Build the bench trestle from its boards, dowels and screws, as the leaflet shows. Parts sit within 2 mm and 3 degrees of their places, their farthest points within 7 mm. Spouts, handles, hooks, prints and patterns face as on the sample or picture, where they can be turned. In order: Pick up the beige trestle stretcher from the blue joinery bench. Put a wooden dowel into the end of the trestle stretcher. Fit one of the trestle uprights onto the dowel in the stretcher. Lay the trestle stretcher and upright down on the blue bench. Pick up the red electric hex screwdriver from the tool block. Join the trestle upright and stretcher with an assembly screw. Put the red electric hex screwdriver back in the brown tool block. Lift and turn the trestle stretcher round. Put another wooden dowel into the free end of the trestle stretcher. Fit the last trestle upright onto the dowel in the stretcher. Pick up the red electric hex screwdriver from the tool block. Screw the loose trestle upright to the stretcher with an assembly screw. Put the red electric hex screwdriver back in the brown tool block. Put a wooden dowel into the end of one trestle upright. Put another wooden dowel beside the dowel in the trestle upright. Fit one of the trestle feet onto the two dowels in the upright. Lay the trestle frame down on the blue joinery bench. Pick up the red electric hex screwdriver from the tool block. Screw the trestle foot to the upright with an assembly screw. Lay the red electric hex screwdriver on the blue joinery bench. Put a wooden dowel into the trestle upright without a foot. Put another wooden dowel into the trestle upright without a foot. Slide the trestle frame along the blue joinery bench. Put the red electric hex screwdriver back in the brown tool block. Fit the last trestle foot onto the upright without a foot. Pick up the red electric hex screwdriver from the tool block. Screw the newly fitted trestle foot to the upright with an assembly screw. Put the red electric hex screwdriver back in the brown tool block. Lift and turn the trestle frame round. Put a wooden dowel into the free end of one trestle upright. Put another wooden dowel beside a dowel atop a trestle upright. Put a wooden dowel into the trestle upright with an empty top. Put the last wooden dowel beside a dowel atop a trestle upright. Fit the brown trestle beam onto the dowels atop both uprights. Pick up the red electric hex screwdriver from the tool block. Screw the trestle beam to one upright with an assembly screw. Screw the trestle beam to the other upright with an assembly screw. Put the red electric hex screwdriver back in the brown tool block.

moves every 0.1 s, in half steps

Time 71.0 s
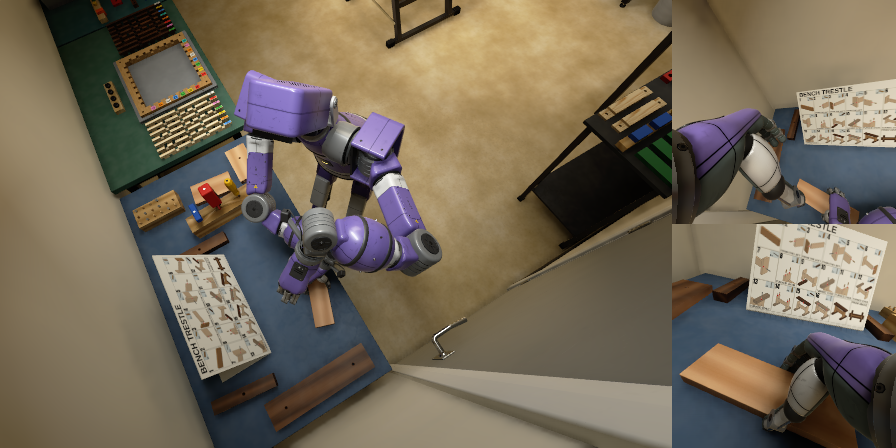C568 R464822313507594467403499477064t516500625i521579625m504579625r488580622e422762371 L463715301489597523547485587073t515498624i521410626m504409625r488409622e540711314

R500498500 L471530491532496517500t500488500i500511500m500512500r500512500
R500480500 L472530494532498517500t500497500i500501500m500503500r500506500
R498458499498498499500 L472528494532498517500t500486499i500507499m500503499r500505500
R496440503501490503500t500536497 L472528494532496517500t500499500i500502500m500502500r500502500
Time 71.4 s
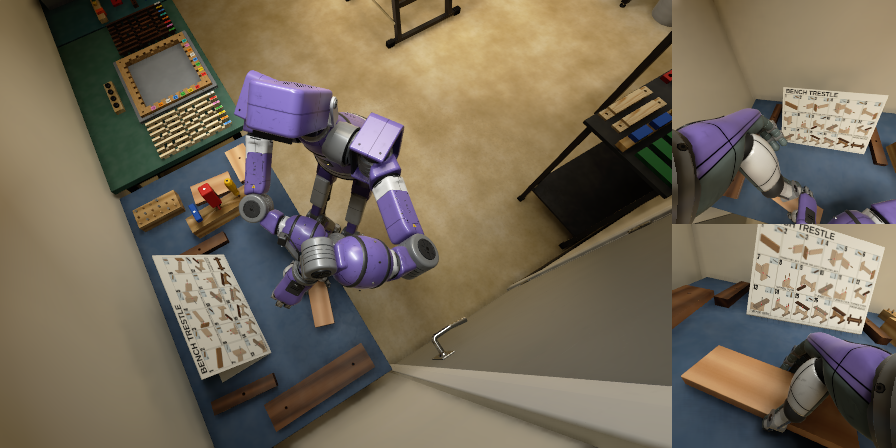C568 R464816313508594467403499476064t516500625i521579625m504579625r487580622e421761370 L456721301477586545549470582053t515485624i521418625m504417625r488418622e539716313

R493430505502482508500 L472530494533496515500t500496500i500505500m500505500r500504500
R490428506503474511500 L472532494533496515500i500501500m500501500
R489432508505468512500 L472532494532496517500t501479496i500512498m500504499
R488428510506466514500 L472532494532496517500t500499500i500501500m500502500
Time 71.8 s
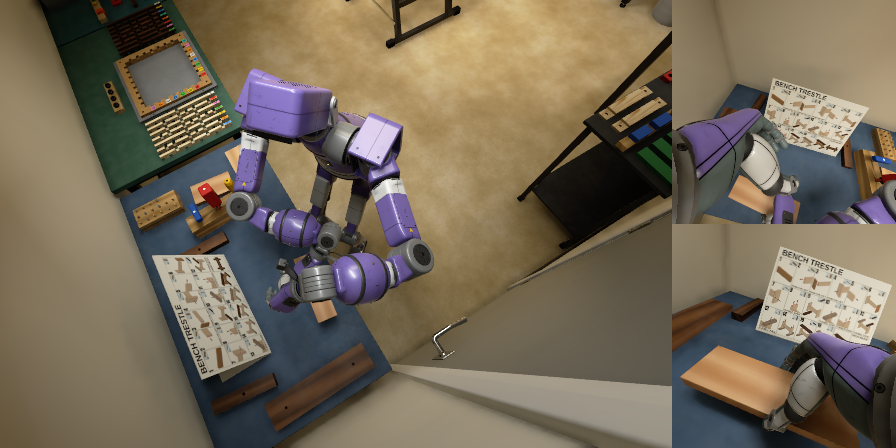C568 R462801315506596471410493457064t515500625i521579625m504579625r487580622e414752367 L450727300466569564551457574038t516476623i521426624m504421625r488421622e537723313

R487424511506466514500e462452491 L471532496533498515500
R485422510506466514500 L471530496533498515500
R483414511503464515500e459424492 L471534496533496515500
R483410511503464515500e460390490 L471532496532496517500
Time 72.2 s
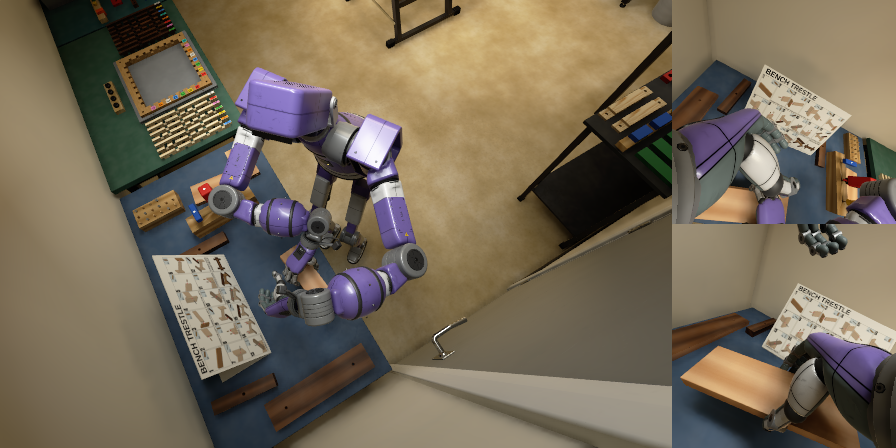C568 R459783318502597475426485435064t515500625i521579625m504579625r487580622e405739365 L443733300458548577555446564047t515484624i521422625m504421625r488421622e534731313

R482410513506466514500e466368496 L471532496532496517500
R479404514506468514500e467354507 L471532496533496515500e479546505
R476398512505466516500e465364522 L471532496533496515500
R473398513505466516500e461394536 L470534497532496517500
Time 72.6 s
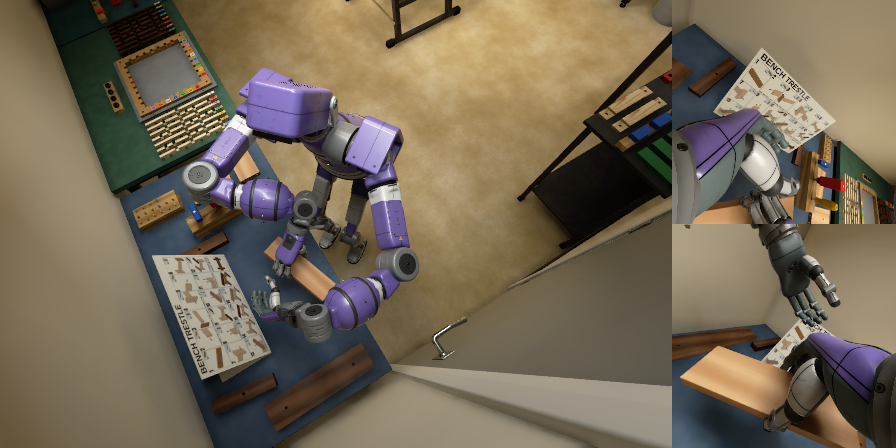C568 R454763320496598479447480418064t515500625i521579625m504579625r487580622e397710366 L436738299452523585560439551048t515484624i521422625m504422625r488421622e530741314

R471394512505468516500 L471532498530496516500
R466394509505468516500 L473532499529498513500
R462396507504468518500 L478524499526498511500
R453404507505468521500 L487516500
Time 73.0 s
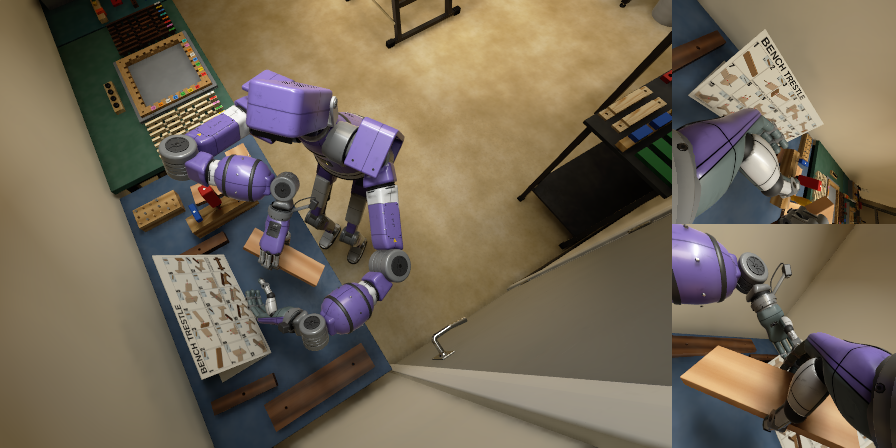C568 R446741323488597480471477407064t515500625i521579625m504579625r487580622e388694377 L431744299449501586565435539048t515484624i521422625m504422625r488421622e526748316

R449416507505468521500 L496504500505500503500
R445434505507468522500
R444452504507470522500 L499500502500500500500
R446470503507470522500
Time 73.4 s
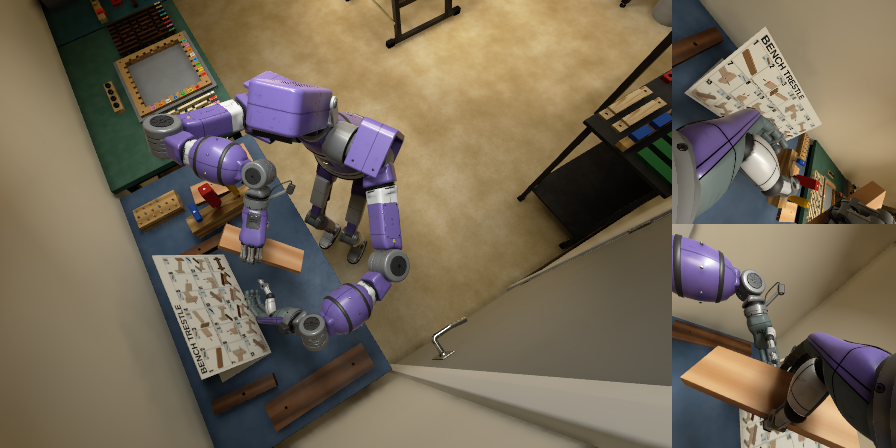C568 R434728324478596481496479402064t515500625i521579625m504579625r487580622e378688389 L431744299449500586566436539048t515484624i521422625m504422625r488421622e525749316

R452482501507470522500
R457490495508470523500
R464496487507470522500
R472502481508470520500
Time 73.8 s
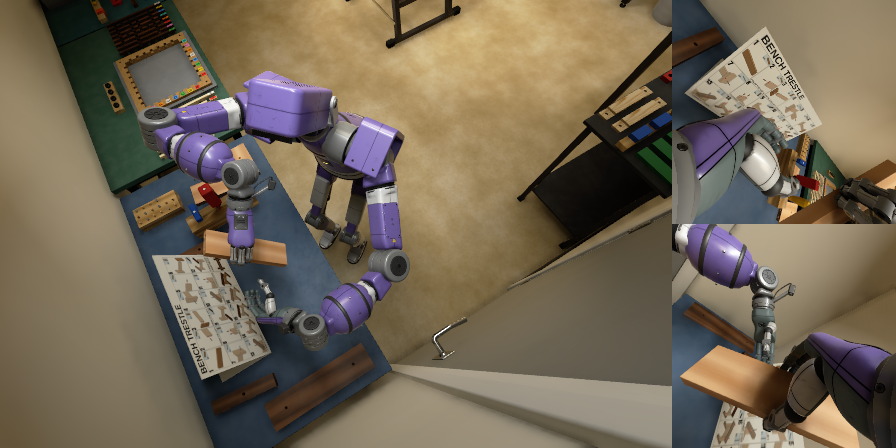C568 R426726323468593480518485403064t515500625i521579625m504579625r487580622e372689396 L431744299449500586566436539048t515484624i521422625m504422625r488421622e525749316

R474506473508470520500
R477512463508468520500
R480518457508468520500
R487520457507472517500
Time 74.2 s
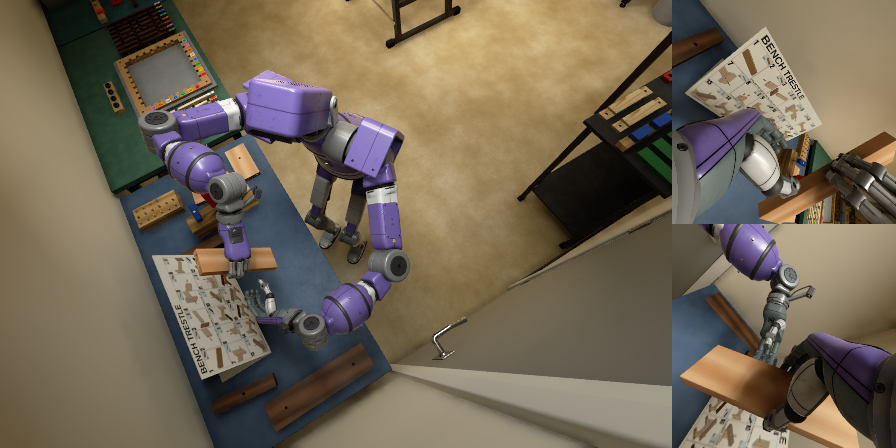C568 R420730314459588476544496410064t515500625i521579625m504579625r487580622e371692396 L431744299449500586566436539048t515484624i521422625m504422625r488421622e525749316

R490516463505478512500
R494510477502488508500t500535497
L500500500
hold
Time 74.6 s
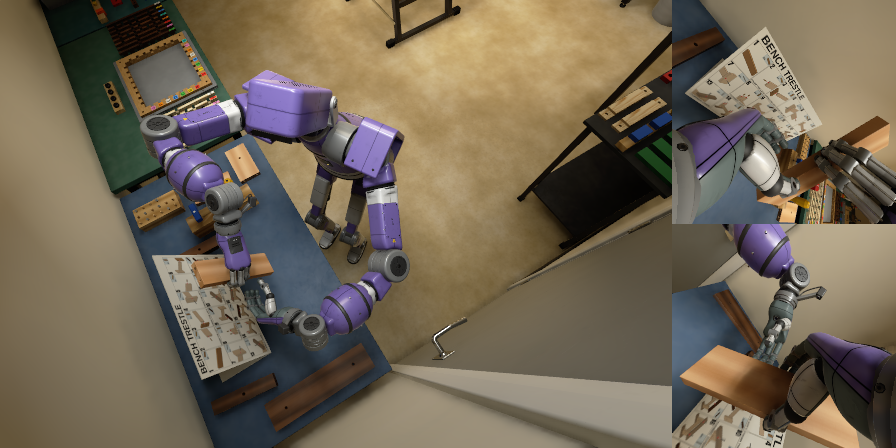C568 R419731310457587475551500414064t515500625i521579625m504579625r487580622e372694393 L431744299449500586566436539048t515484624i521422625m504422625r488421622e525749316

hold
hold
L484498514499500502500
L469496529500502504500
L466496539
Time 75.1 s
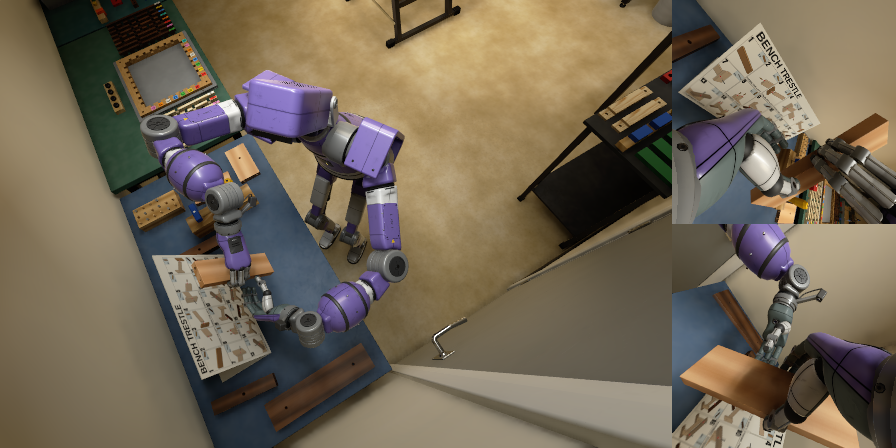C568 R419731310457586475551500414064t515500625i521579625m504579625r487580622e372694393 L427743302450499586567437538048t515484624i521422625m504422625r488421622e524750316

L470498543
L471498546
L474500545
L476500541
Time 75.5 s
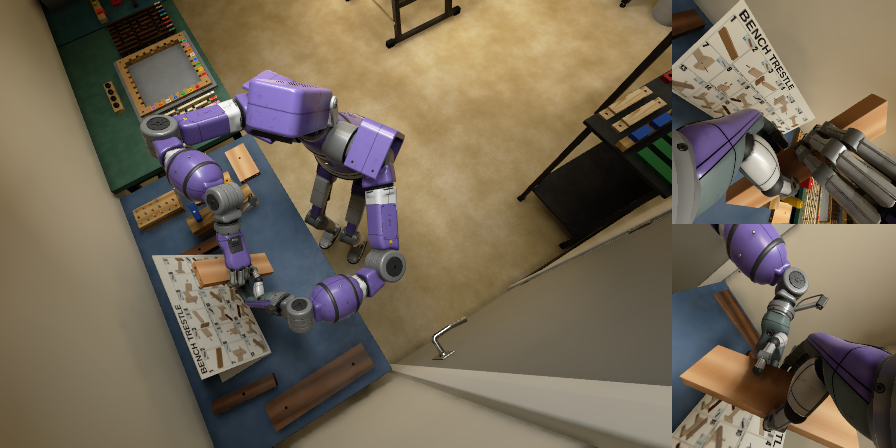C568 R419731310457587475551500414064t515500625i521579625m504579625r487580622e372694393 L421743311450499587567437538048t515484624i521422625m504422625r488421622e523753317

L481500535
L489500521
hold
R500498500500498500500 L500500500
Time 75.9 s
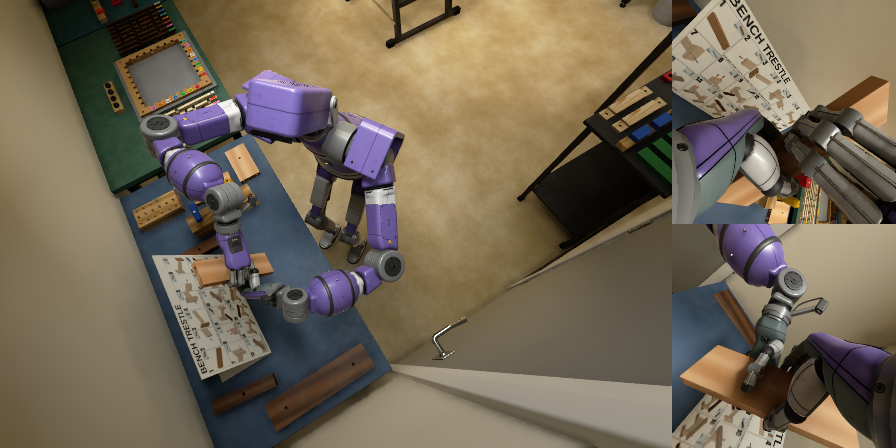C568 R419731310457587475551500414064t515500625i521579625m504579625r487580622e372694393 L419743316450499587567437538048t515484624i521422625m504422625r488421622e523754318

Lt500498500i500503500m500502500r500503500
Lt500495500i500505500m500505500r500505500
Li500505500r500505500
Lt500496500i500505500m500505500r500505500
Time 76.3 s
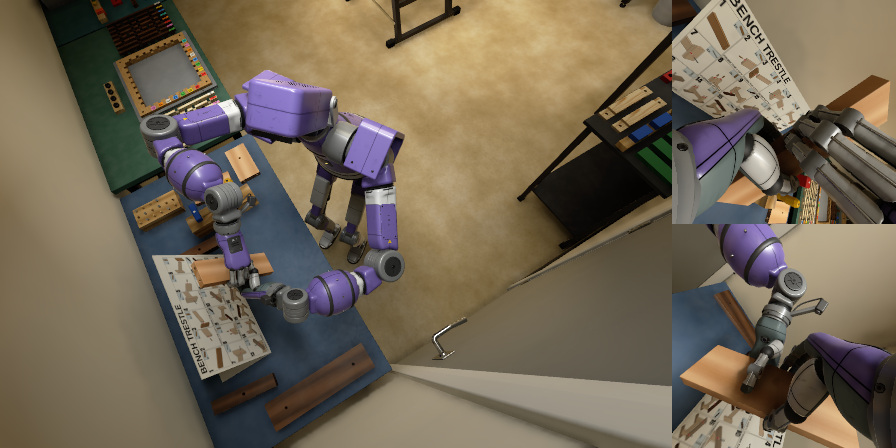C568 R419731310457587474552500414064t515500625i521579625m504579625r487580622e372694394 L419743316450499587567437538040t515481624i521426625m504426625r488425622e523754318

Lt500496500i500505500m500505500r500505500
Lt500496500i500505500r500505500
Lt500496500i500505500m500504500r500505500
Lt500496500i500505500m500504500r500505500
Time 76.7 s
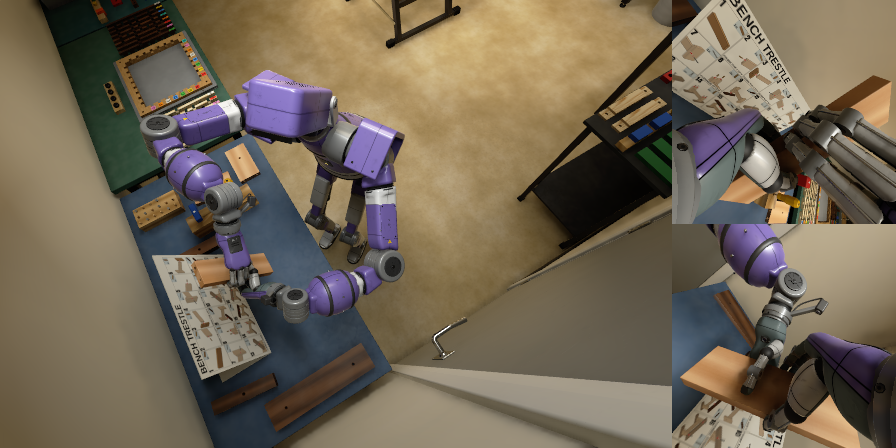C568 R418731310457586474552500414064t515500625i521579625m504579625r487580622e372694394 L419743316450499587567437538031t515477625i521432625m504431625r488431622e523754318

Lt500501500i500505500m500504500r500505500
Li500505500m500505500r500505500
Li500505500m500504500r500505500
Li500505500m500505500r500505500
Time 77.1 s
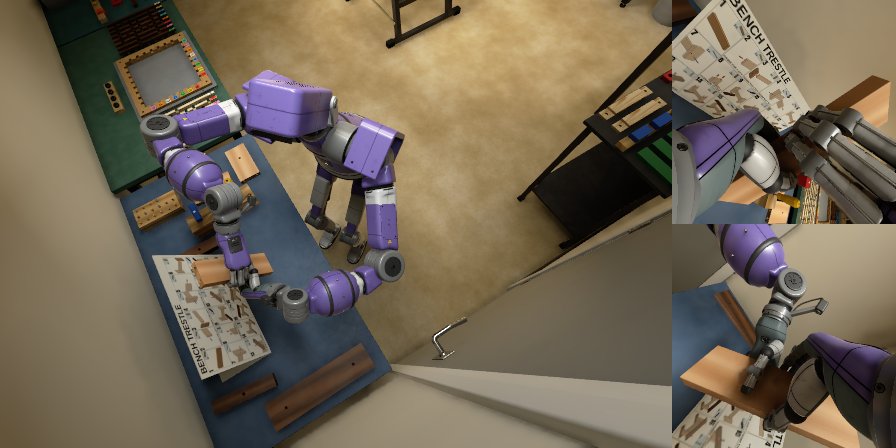C568 R419731310457586474552500414064t515500625i521579625m504579625r487580622e372694394 L419743316450499587567437538026t515478625i521437625m504436625r488437622e523754318

Li500505500m500505500r500505500
Li500505500m500505500r500505500
Li500506500m500505500r500505500
Li500506500m500505500r500505500
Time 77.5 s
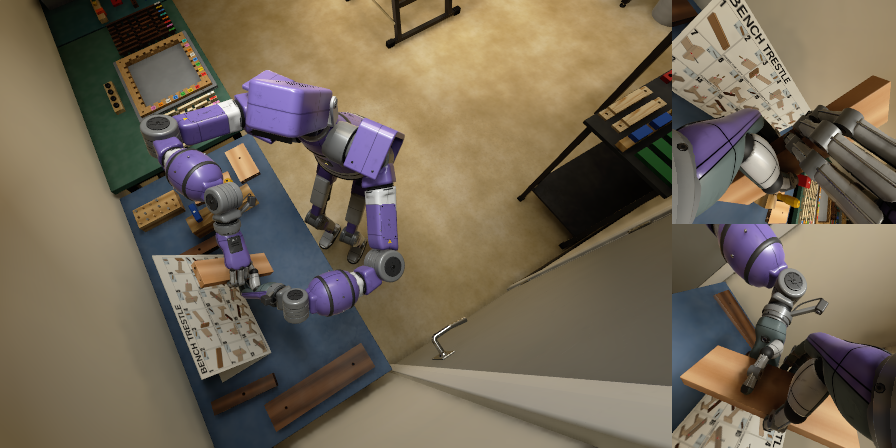C568 R419731310457587474552500414064t515500625i521579625m504579625r487580622e372694394 L419743316450499587567437538020t515478625i521444626m504442625r488444622e523754318

Li500506500m500505500r500505500
Li500501499m500505500
Rm501488498 Lt500494500i500503499m499500500r500504500
Lt501476494i499512495m500503497r500504500
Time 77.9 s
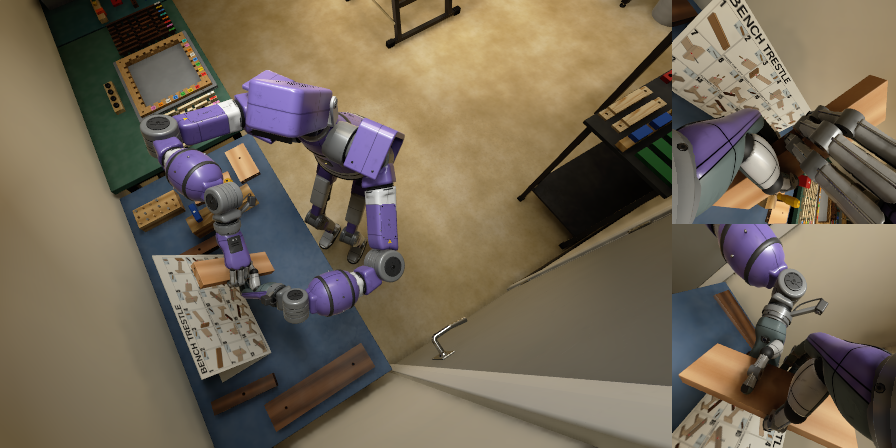C568 R419731310457587474552500414064t515500625i521579625m504579625r487580622e372694394 L419743316450499587567437538018t515479625i521447626m504447626r487448622e523754318

Lt504459485i498522490m501508495r501505497
Lt506450475i497529484m501513492r502509495
Lt506452476m501512494r502510495
Lt506450475i497531483m501514493r501508496
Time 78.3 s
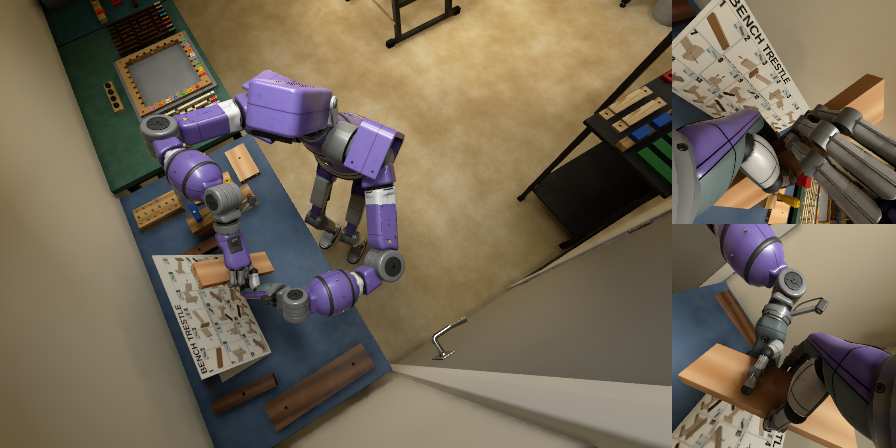C568 R418731310457587474552500414064t515500625i521579625m504579626r487580622e372694394 L419743316450499587568437538013t515476624i521448626m503448624r488448622e523754318

hold
Lm499513493r501508496
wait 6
R502500501t500518501i500489499m500494499r500498500
Rt501500500i500499500m500499500r500499500
Rt500499500i500501500m500501500r500501500
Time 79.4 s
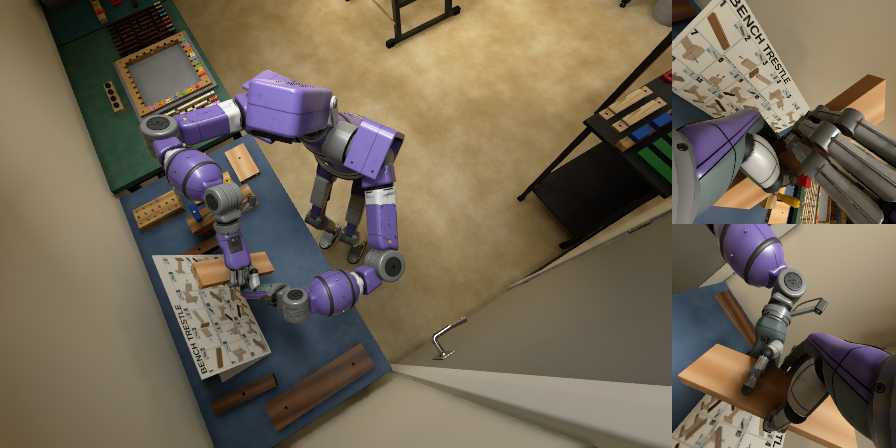C568 R419731310457587474552500414066t515499625i521579626m504579626r487580622e372694394 L419743316450499587568437538013t516477625i521448626m509448624r487449622e523754318

Rt500499500i500502500m500502500r500502500
Rt500499500i500502500m500503500r500503500 Li497530484m497514493r502509496
Rt500499501i500503500m500503500r500504500
Rt500492499i500512500m500512500r500513500
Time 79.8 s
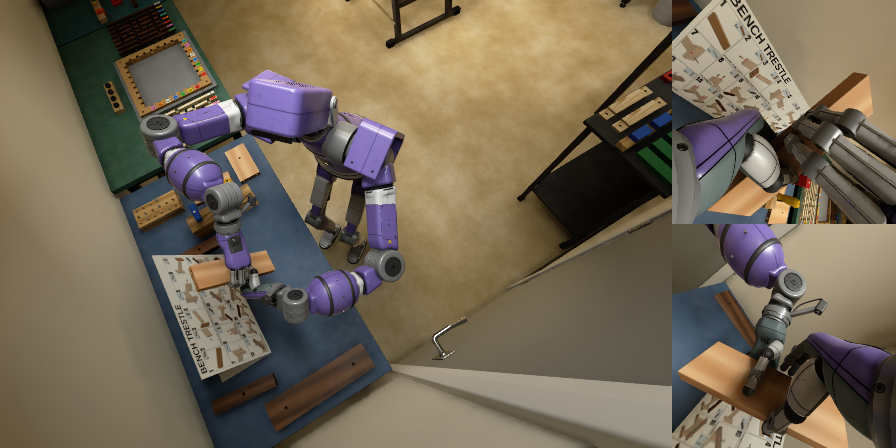C568 R419731310457587474552500414071t515496624i521582626m504582626r487583622e372694393 L419743316450499587567437538013t518475624i521446627m502449625r488451621e523754318

Ri500517500m500517500r500516500 Li497533481m503509495r501506497
Rt501495499m500514499 Lm503507496
Rt501500500r500506499
Rt500503501m500501499 Lt501452475m501511494
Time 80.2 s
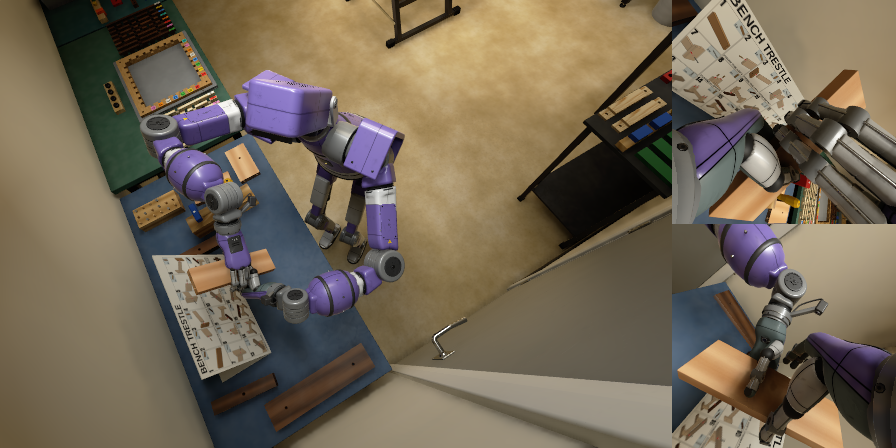C568 R419731310457587474552500414094t515489623i521598626m504599625r487598622e372694393 L419743316450499587567437538013t519475624i521446627m504448625r488452621e523754318

Rt500504501
Rt500504501
Rt500504500
Rt500502500 Lt499452476i496534481m499512493
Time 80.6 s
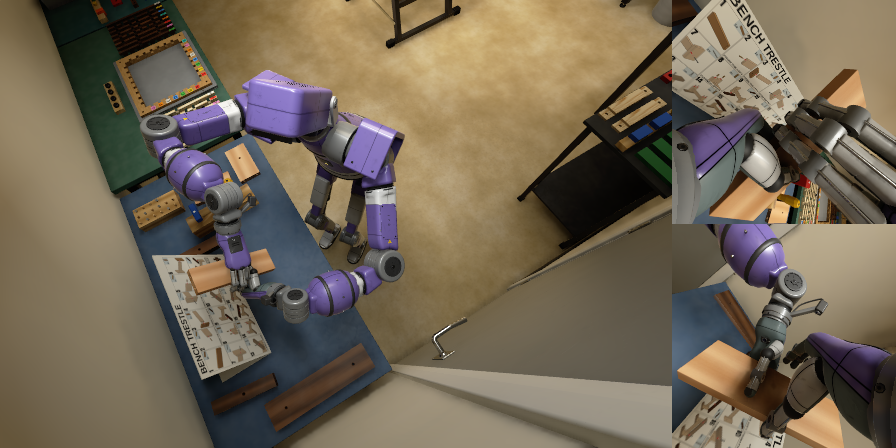C568 R419731310457587474552500414089t515494625i521598626m504598625r487599621e372694393 L419743316450499587567437538013t519475624i521446627m506448625r488452621e523754318

R504494502
R509482505
R513472509 Lm497514492
R517464511
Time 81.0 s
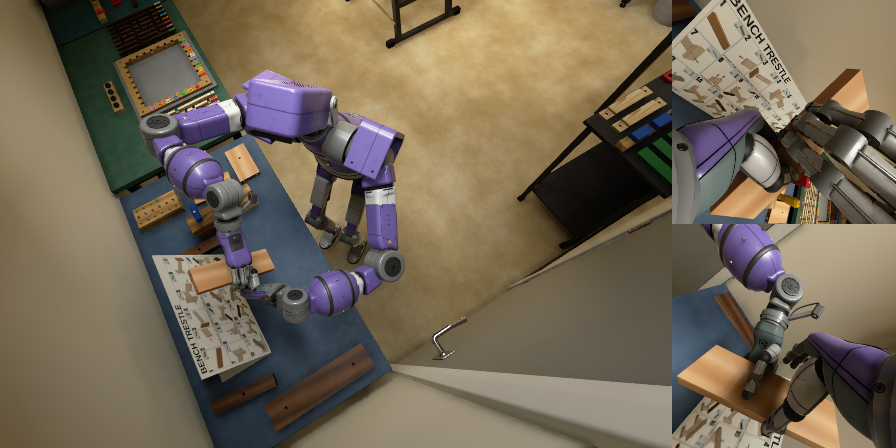C568 R420728311457587474552500414088t515495625i521598626m504598625r487599621e373692393 L419743316450499587567437538013t519475624i522446627m507448625r488451621e523754318

R518464512
R516470508 Lt499452476m502510495
R511480506
hold
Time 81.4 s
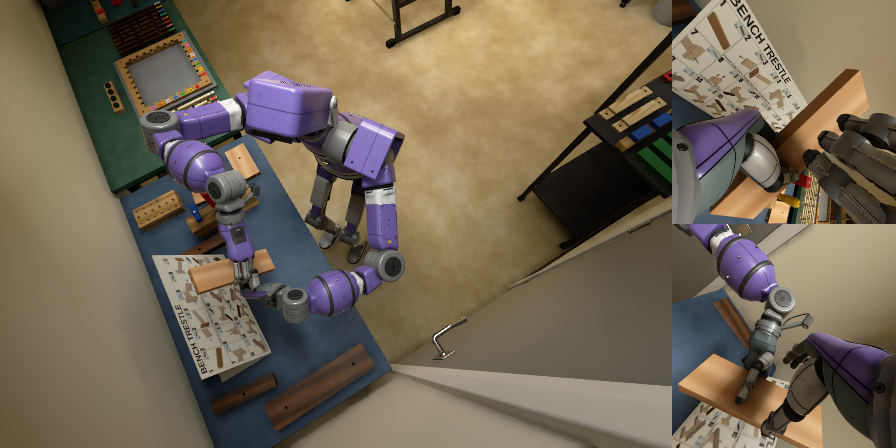C568 R424722313457587474552500414088t515495625i521598626m504598625r487599621e375689393 L419743316450499587567437538013t518475624i522446627m503448625r488451621e523754318

hold
Lt498452476m501512493
hold
L501510503492502502500
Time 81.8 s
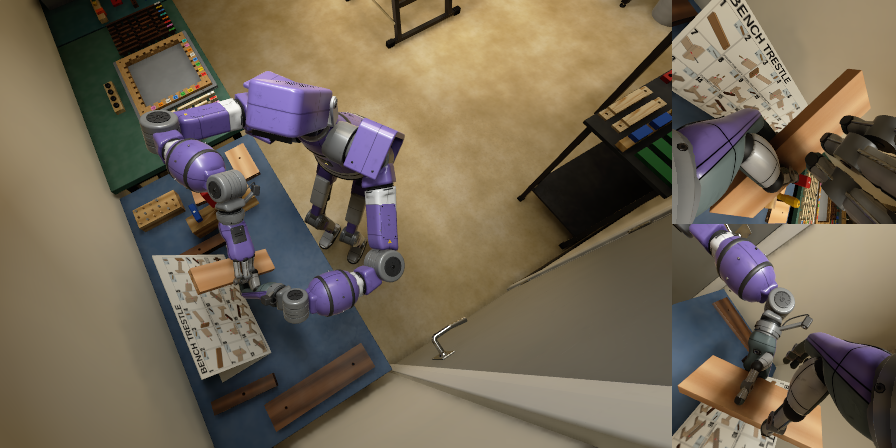C568 R424722313457587474552500414088t515495625i521598626m504598625r487599621e375689393 L419743316450499587568437538013t518475624i522446627m502448625r488451622e523754318

L505528507483504507500
L505540512475506509500
L504542514468508510500
L500538516465510511500
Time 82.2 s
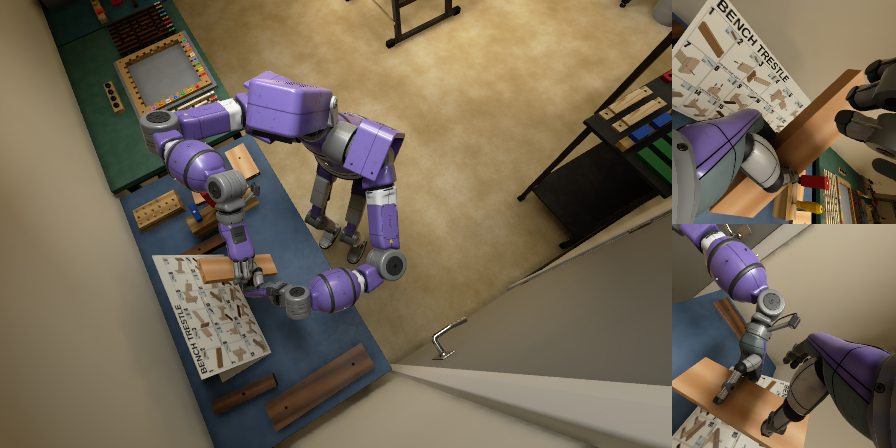C568 R424722313457587474552500414088t515495625i521598626m504598625r487599621e375689393 L420751318453511588573448545013t517475624i522446627m502448625r488451622e524757320

L498534517465508511500t497452476
L495528518465508511500e507506504
L493520517465508511500e506502501
L493518517465510511500
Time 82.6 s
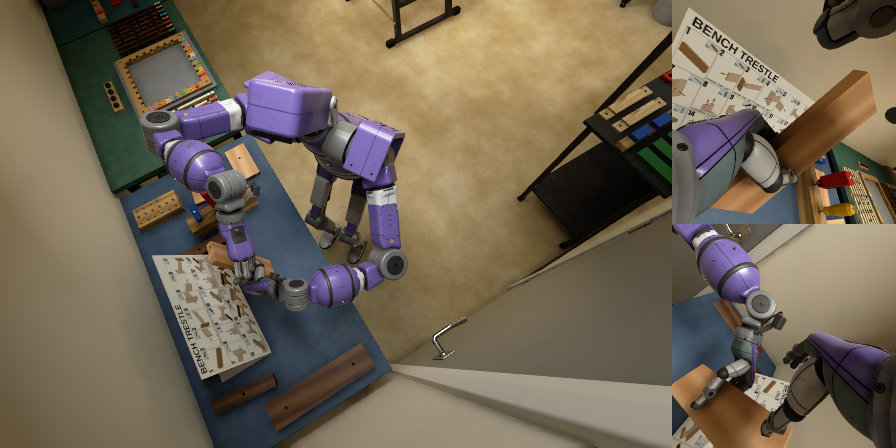C568 R424722313457587474552500414088t515495625i521598626m504598625r487599621e375689393 L419758322457530585579467552013t516475624i522447627m502448625r487449622e526759321

L492516519466510509500
L491512518466510509500
L489508517465510511500
L489506517467510512500
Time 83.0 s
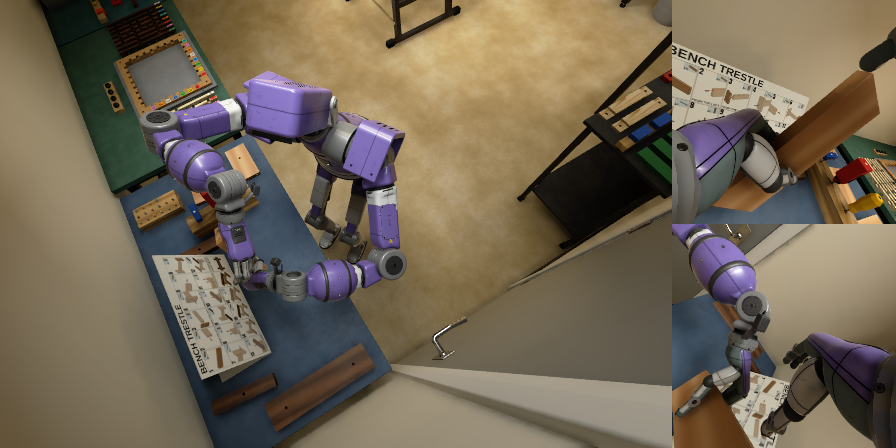C568 R424722313457587474552500414088t515495625i521598626m504598625r487599621e375689393 L417762325461551576586490551013t515475624i522447626m502448625r487449622e525760321

L488506518466510509500
L489506517466508509500
L489504517465508511500
L489504517466510509500
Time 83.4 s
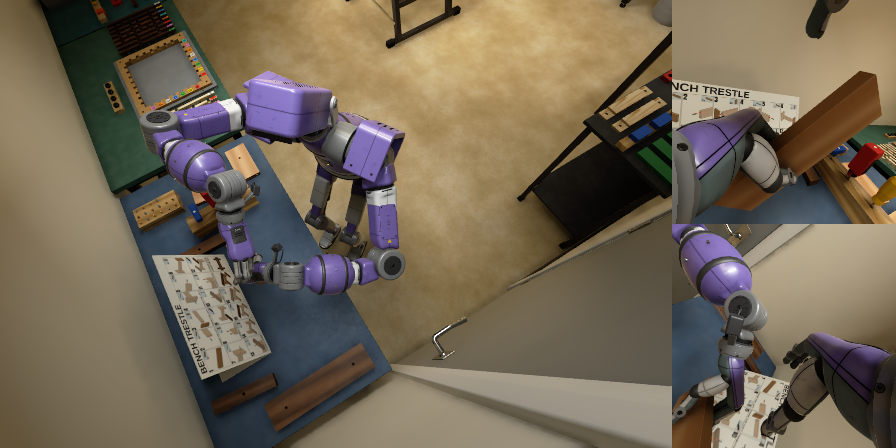C568 R424722313457587474552500414088t515495625i521598626m504598625r487599621e375689393 L414764329461566564589509545013t514476624i522447626m502448625r487448622e524760321

L488502518466510509500
L489502517466510509500
L489502517466510509500
L489500517465510511500i496532482m503513492
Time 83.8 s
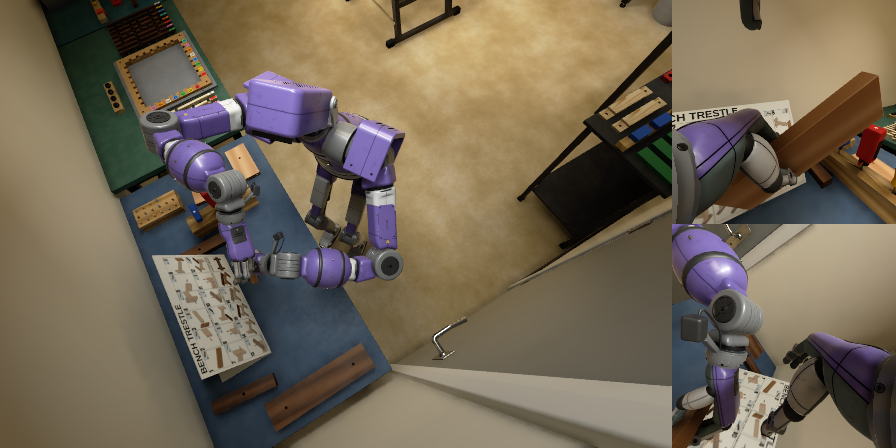C568 R424722313457587474552500414088t515495625i521598626m504598625r487599621e375689393 L412765332460578548591525534013t514476624i522448626m502448625r487448622e523760321

L489502517466510509500
L489502517466510509500
L489502517466510509500m500512493r502510495
L491502518468510510500
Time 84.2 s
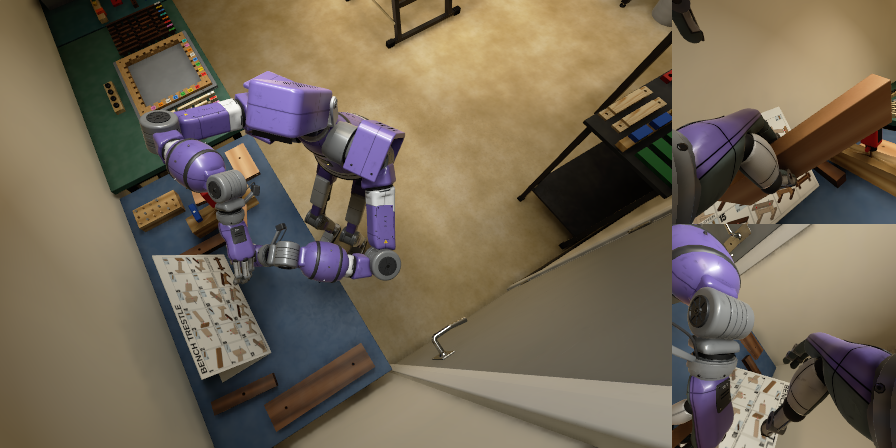C568 R424722313457587474552500414088t515495625i521598626m504598625r487599621e375689393 L409766335457586529590538519013t512477625i521449626m507448625r487447623e522761322

L492500516468510510500e496496498
L490502515466510509500t503450475i496529483m498511494
L490502515466510509500
L491504518466510509500
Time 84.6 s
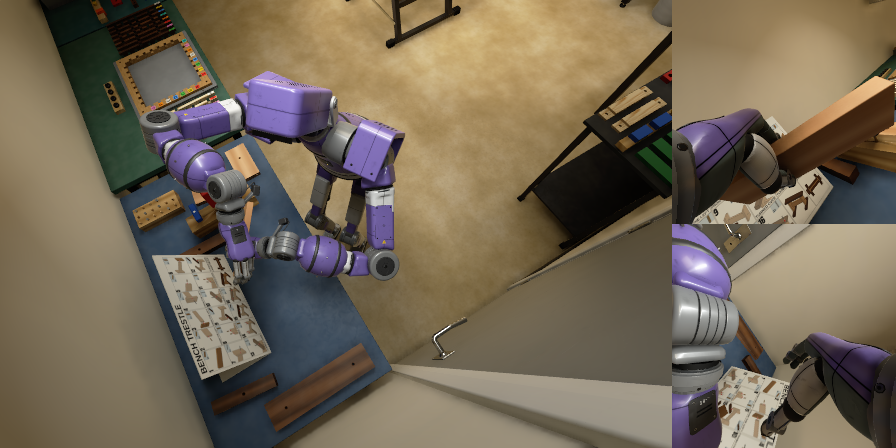C568 R424722313457587474552500414088t515495625i521598626m504598625r487599621e375689393 L407767337453587511588547501013t512477624i521450626m504448625r488447622e521761322

L492502516466510509500
L490502515466510509500t505449475i496528484r501510495
L490502515466510509500
L491504518466510509500
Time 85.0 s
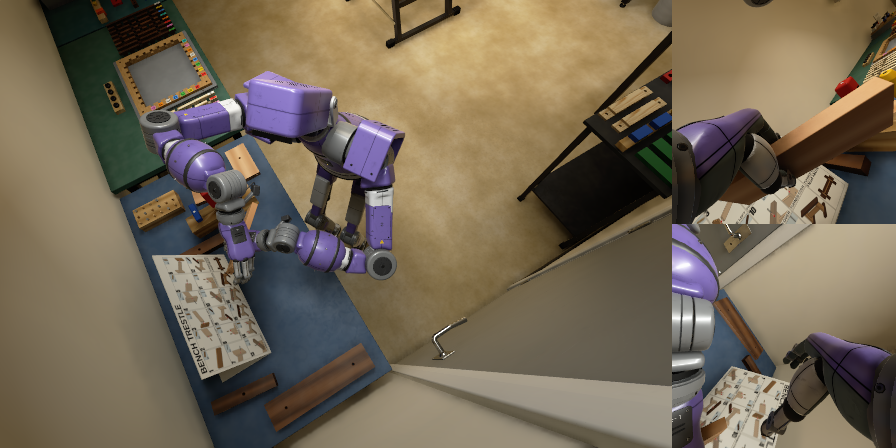C568 R424722313457587474552500414088t515495625i521598626m504598625r487599621e375689393 L404767340447584491584551481013t512477624i521450626m504448625r487447622e519762322

L491504518466512509500
L493504512474508507500t506449475
hold
hold
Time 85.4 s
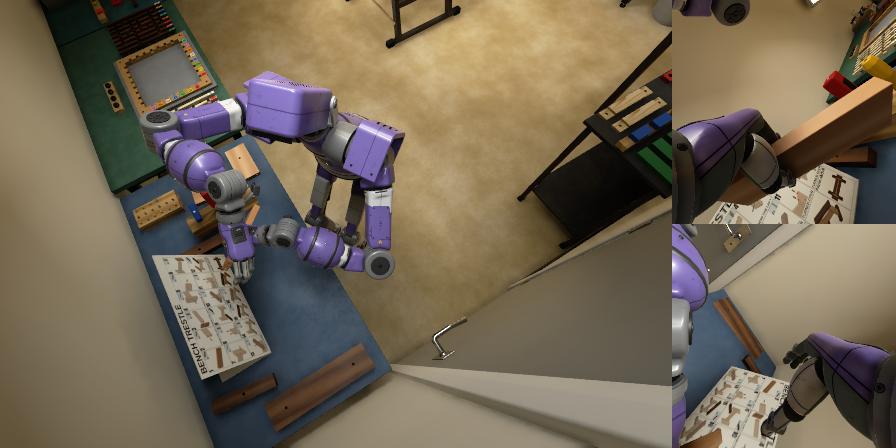C568 R424722313457587474552500414088t515495625i521598626m504598625r487599621e375689393 L403768341443580481581551470013t512477624i521450626m504448625r487448622e518764323

hold
hold
L497500505486506504500t507449475
L493504512471510507500
L492506516466510509500
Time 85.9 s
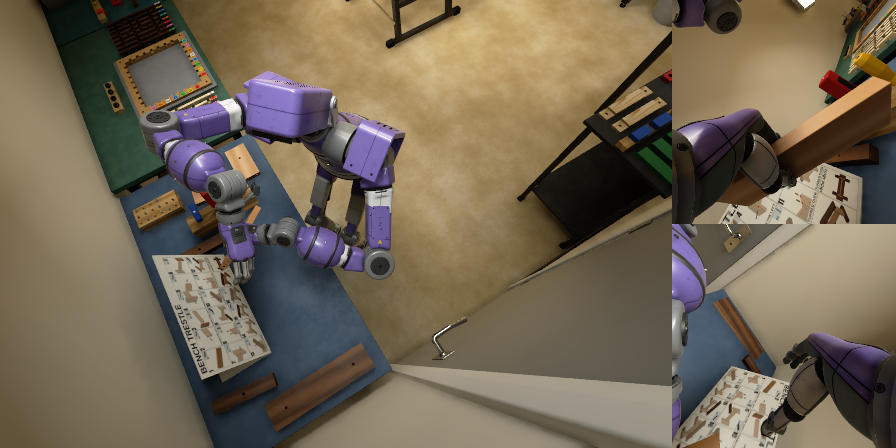C568 R424722313457587474552500414088t515495625i521598626m504598625r487599621e375689393 L402768342440576475578550462013t513477625i521449626m504448625r487448622e518764323

L490504515466510509500
L490504515466510509500
L492506516466510509500
L492506516466510509500
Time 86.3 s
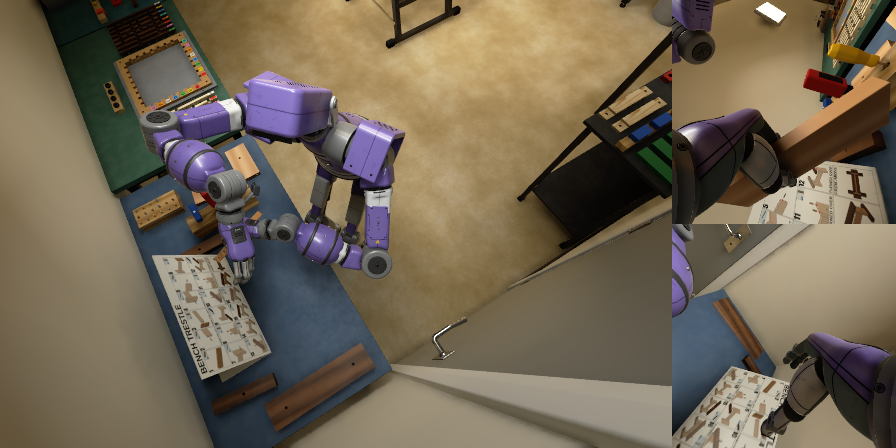C568 R424722313457587474552500414088t515495625i521598626m504598625r487599621e375689393 L400769345432563462571543444013t513477625i521449626m504448625r487448622e517766325

L492506516466510509500
L491506513466510509500
L491508513466510509500t507449475i496529483
L491506513466510509500
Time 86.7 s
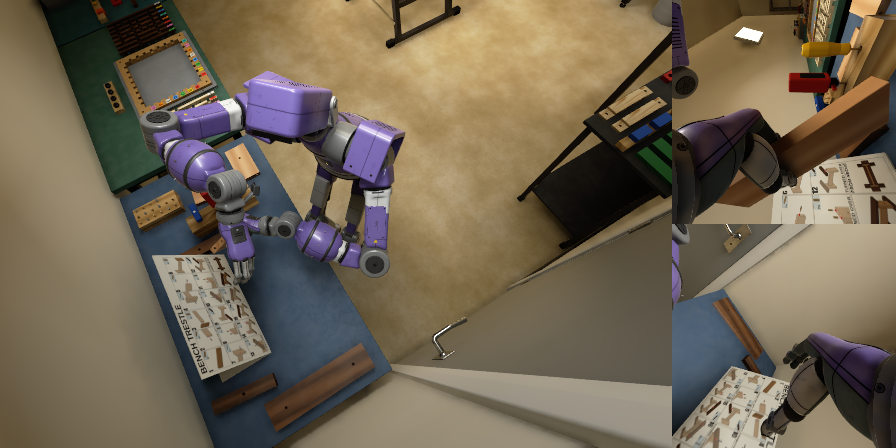C568 R424722313457587474552500414088t515495625i521598626m504598625r487599621e375689393 L397770348425547453564531430013t514477625i521449626m504448625r487448622e516767326

L491506513466510509500
L491508513464510508500
L491508513466510509500
L490508515466510509500
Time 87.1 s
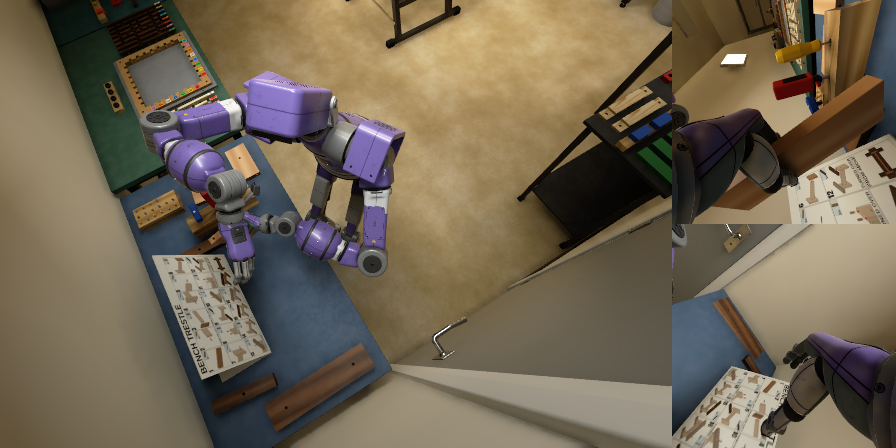C568 R424722313457587474552500414088t515495625i521598626m504598625r487599621e375689393 L395771350419528449557515419013t515477625i521449626m504449625r487450621e515768327

L489508512467510507500
L489510512465510506500
L490510510464510508500
L490512510464510508500i496531482m501510495r502507497
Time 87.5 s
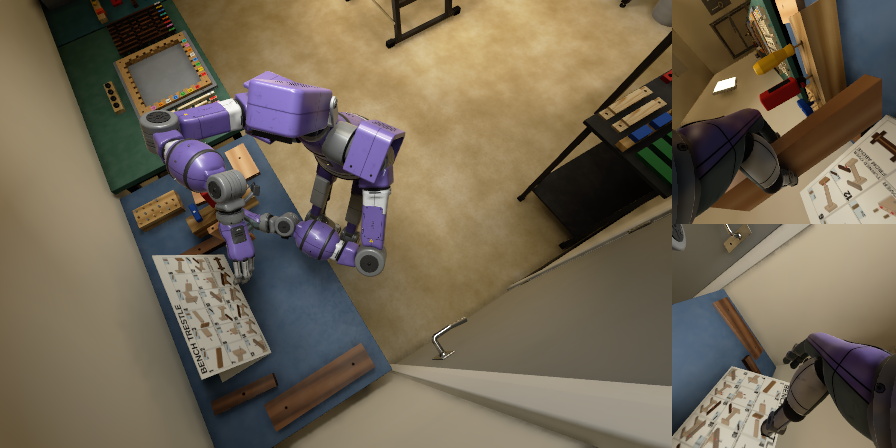C568 R424722313457587474552500414088t515495625i521598626m504598625r487599621e375689393 L392772353414510450550497414013t515477625i521449626m504449625r487450621e514769327

L492514511467510507500
L494520508477506506500
L495528504486504504500
L499522502
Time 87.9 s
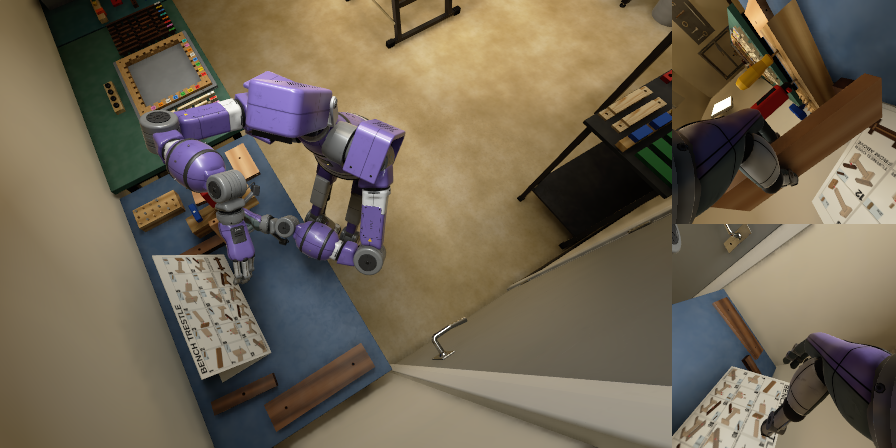C568 R424722313457587474552500414088t515495625i521598626m504598625r487599621e375689393 L391776355411497454546483413013t515477625i521449626m505449625r488450621e513771329

L500508500
hold
hold
L499504502506498501500
